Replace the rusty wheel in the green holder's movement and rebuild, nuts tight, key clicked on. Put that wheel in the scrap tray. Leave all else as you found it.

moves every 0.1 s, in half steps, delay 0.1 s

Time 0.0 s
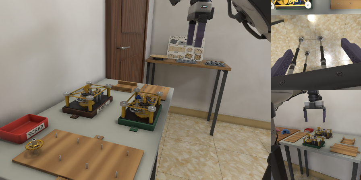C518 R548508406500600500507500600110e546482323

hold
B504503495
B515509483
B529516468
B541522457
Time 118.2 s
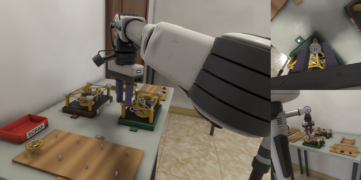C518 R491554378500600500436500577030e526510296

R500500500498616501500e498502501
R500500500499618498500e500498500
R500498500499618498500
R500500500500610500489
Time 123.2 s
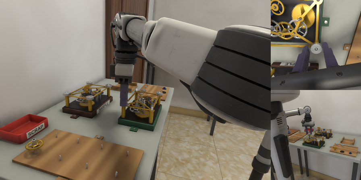C518 R491554378500600500488500401030e526509296

R500500500500616500500
R500500500499616498500e498500501
R500500500499616498500e499492503
R500500500500614500500
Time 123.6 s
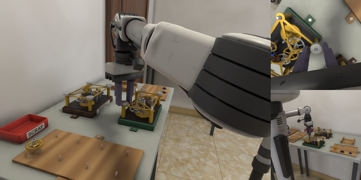C518 R491554378500600500417500444030e526510296

R500500500500614500500e502496499
R498500501500616500500
R500500500500616500500e497508502
R500502500500616500500e503492501
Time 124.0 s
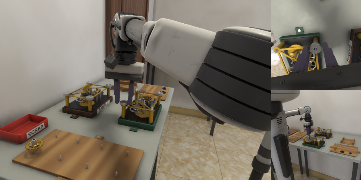C518 R491554378500600500403500526030e526509296

R500500500500614500500
R500498500500614500500e498504501
R500500500500616500500e503494498
R500500500500616500500
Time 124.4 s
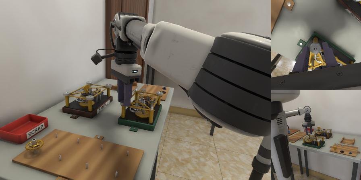C518 R491554378500600500456500590030e526510296

R500500500498616501500e498502501
R500502500500614500500e501494502
R500500500500614500500
R500500500500608500489
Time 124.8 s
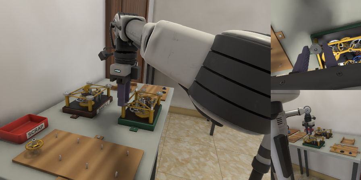C518 R491554378500600500539500592030e526509296

R500500500500568500500
R500500500498524501500
R500500500498504501500
hold
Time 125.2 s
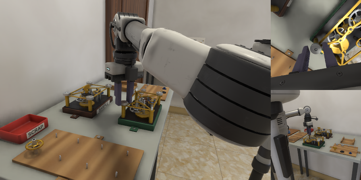C518 R491554378500600500580500560028e525513296

hold
hold
R500500500500500500495
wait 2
R500500500500452500500
R500500500500404500500
R500500500500386500500
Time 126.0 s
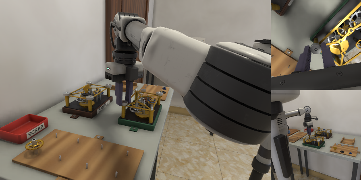C518 R491554378500600500571500570024e525512297

R500500500502386499500e513460498
R500500500500386500500
R501500502501384502500
R501500502501384502500
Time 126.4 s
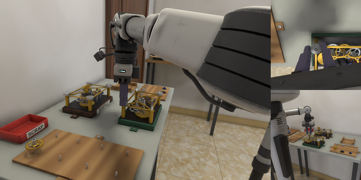C518 R491554378500600500494500600024e528503297

R501500502502386499500
R501500502502386499500e510476500
R501500502501384502500e503494501
R501500502501384502500
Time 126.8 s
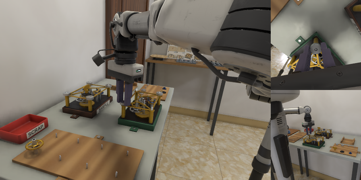C518 R491554378500600500421500561024e530496297

R499500503501386502500e501502497
R499500503501386502500e499504498
R499500503503384501500e498512497
R499500503503384501500
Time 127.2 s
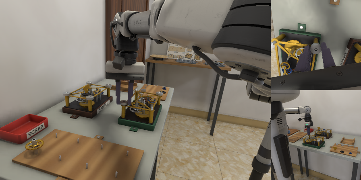C518 R491554378500600499402500480024e530496297

R499500503501384502500e499504498
R498500501500384500500e498500501
R498500501500386500500e498502501
R498500501501386502500e500500500
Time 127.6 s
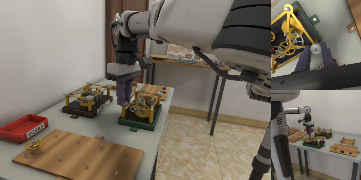C518 R491554378501600500451500413024e530496297

R498500501501384502500e499506498
R498498501501384502500e500502500
R498498501501384502500e503496501
R498498501501384502500e500500500
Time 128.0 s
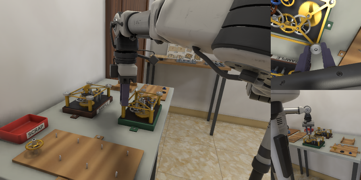C518 R491554378500600500534500406024e530496297

R498498501500386500500e498500501
R500498500500386500500e497504499
R499498498500392500500
R500498500500432500500
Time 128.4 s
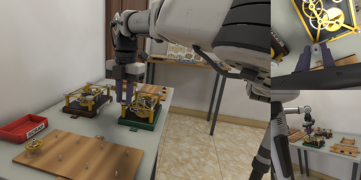C518 R491553378500600500593500463024e530496297

R500500500500474500500
hold
hold
R500496500
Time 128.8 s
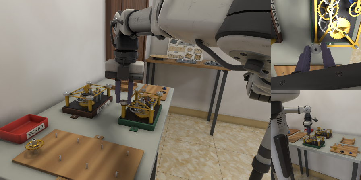C518 R491553378500600500600500494024e531494297

R500490500
R500484500
R501480502500502500500
R504478517500512500500
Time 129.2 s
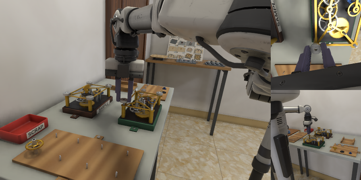C518 R491551378500600500600500493024e531493298

R509480535500528500500e479502519
R515484562500550500500e458510538
R522490582500572500500
R524494592500588500500
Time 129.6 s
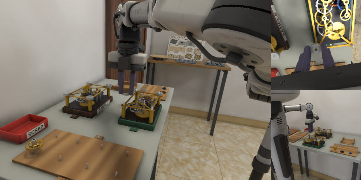C518 R493547385500600500596500473024e527493302

R524498592500598500500
R523500588500602500500
R523502584500602500500e447532572
R521504580500604500500
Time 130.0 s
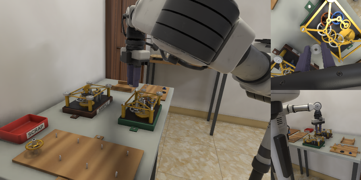C518 R498546405500600500555500417024e514496317

R519504579500604500500
R520504576500602500500
R522506575500604500500
R521506577500604500500
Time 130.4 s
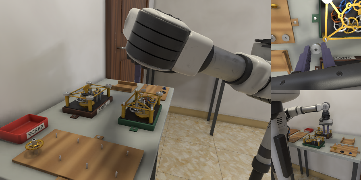C518 R502547422500600500482500402024e505502333

R521508580500604500500e482508577
R522510582500604500500e490496577
R522510586501604502500
R524512592502602499500
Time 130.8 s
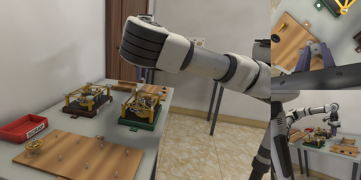C518 R507549439500600499418500443024e501504351

R525516594502596499500
R525520590500578500500
R523522581501558502500
R516522559501532502500
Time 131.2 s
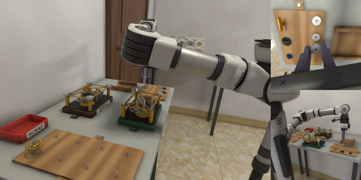C518 R512552459500600499400500508024e501508371

R509520535
R503512515500502500500
hold
hold
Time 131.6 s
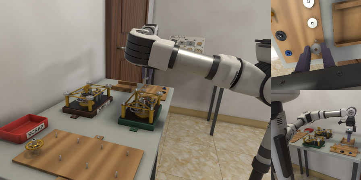C518 R515556468500600500403500523024e502510380

hold
hold
R500510500
R500522500
R499534498
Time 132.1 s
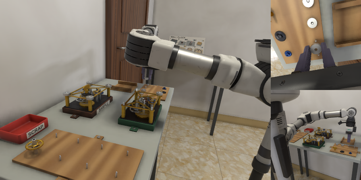C518 R515558468500600500403500523024e502510380

R499540498
R502536499
R503526501
R500518500
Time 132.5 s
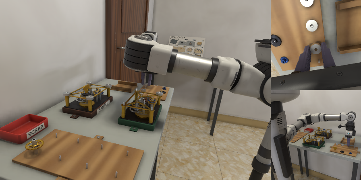C518 R515565467500600500403500523024e501514379

R500516500
R500516500
R500514500
R500508500
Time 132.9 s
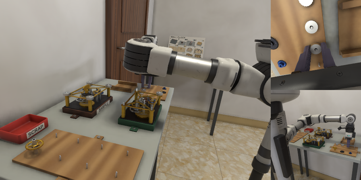C518 R515569468500600500403500522024e501516379

hold
hold
R500500500500500500510
R500500500500500500508
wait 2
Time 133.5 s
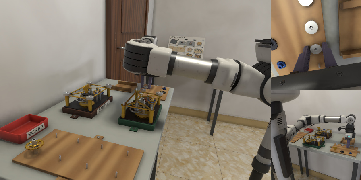C518 R515569468500600500403500522034e501516379

R500498500
R500492500
R500482500
R500474500
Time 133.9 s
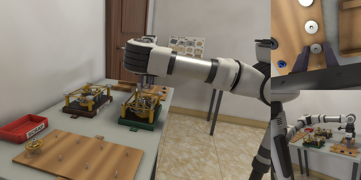C518 R515568468500600500403500522032e501516379

R500468490500510500500
R504466473500526500500
R507466449500550500500
R509466428500578500500e491502436
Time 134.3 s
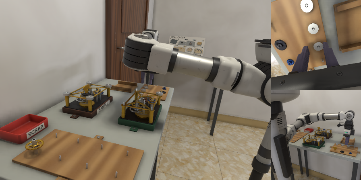C518 R515561464500600500407500536032e501513377

R511470420500596500500e491506426
R511474420499602498500e499478423
R512476424497604499500
R511478427497606499500e506476431
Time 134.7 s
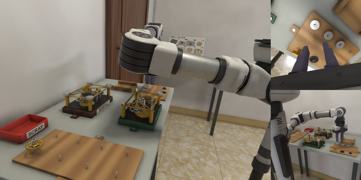C518 R517555447500600501452499588032e499511361

R511482427499606498500e508486429
R510482426499606498500e511488427
R510484423498606501500e514490425
R510484418498606501500e523478417
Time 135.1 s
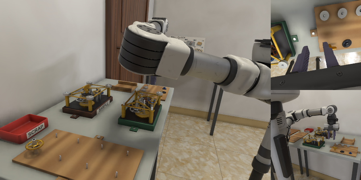C518 R520551431500600500529500596032e501508346

R512486414499600498500e527488414
R513488412499588498500e534488412
R512496424498564501500e532494423
R508506448498532501500e522504447
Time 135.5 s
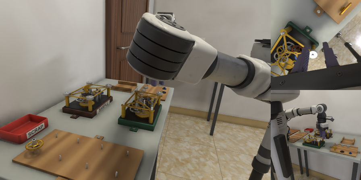C518 R522548413500600501583500556032e507505327

R504510473499510498500
R500506490499502498500
R501502497
hold
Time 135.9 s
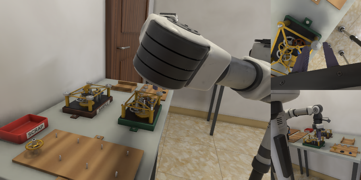C518 R523550407500600500588500548032e510506319

hold
hold
R501510497
R501520497
R501524497
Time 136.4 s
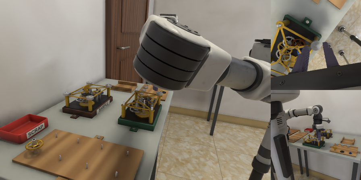C518 R523551407500600500588500548032e510507319

R502522499500500500480
R500514500
hold
hold
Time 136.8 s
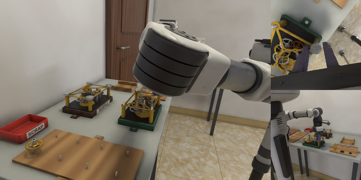C518 R523555407500600500588500548032e510509319

hold
hold
R500500500500492500500
R500500500500452500500
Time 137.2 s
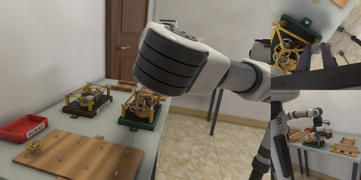C518 R523555407500600500587500549023e510509319

R500498500500408500500
R500498500500388500500
R500498500500386500500e520446494
R501498502500384500500
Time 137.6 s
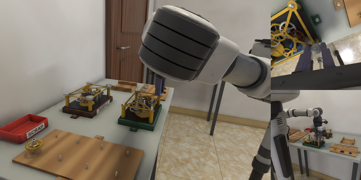C518 R523555407500600500539500592023e512503318

R501498502500384500500e511472498
R501498502500384500500e504488499
R501498502502384499500e499504498
R501498502503384501500e503496498
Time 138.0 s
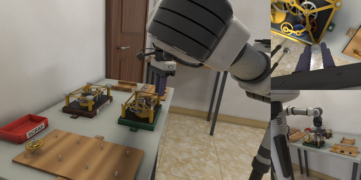C518 R523555407500600500456500590023e515495317

R501498502501386502500e500500500
R501498502501384502500e497506499
R499498503503384501500e499504498
R499498503503384501500e497508499
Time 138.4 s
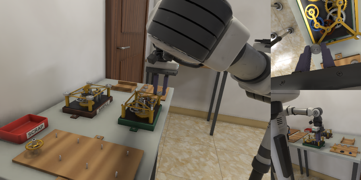C518 R523555406500600499403500525023e515495317

R499498503503384501500e503498498
R499498503501384502500e500500500
R499498503501386502500e502496499
R499498503501386502500e497506499
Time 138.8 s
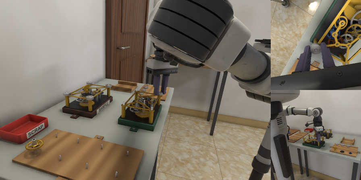C518 R524555406500600500418500443023e515495317

R499498503501384502500e498504501
R499498503501384502500e498502501
R498498501501384502500e503494501
R498498501501384502500e502496499
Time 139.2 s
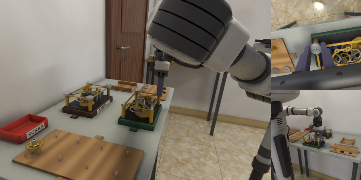C518 R524555407500600500489500401023e515496317

R498498501501384502500e498504501
R498498501501384502500e501498502
R498498501500392500510
R498498501500432500507
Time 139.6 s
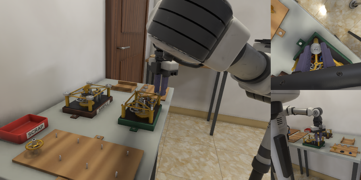C518 R524555407500600500568500427023e515495317

R498500501501474502500
hold
R502500499500508500500
R502500499500548500500e488526501
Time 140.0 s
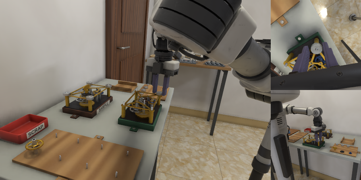C518 R523555407500600500581500442030e516492317

R500500500500590500500
R500500500498610501500
R500500500498614501500e478554507
R500500500500614500500
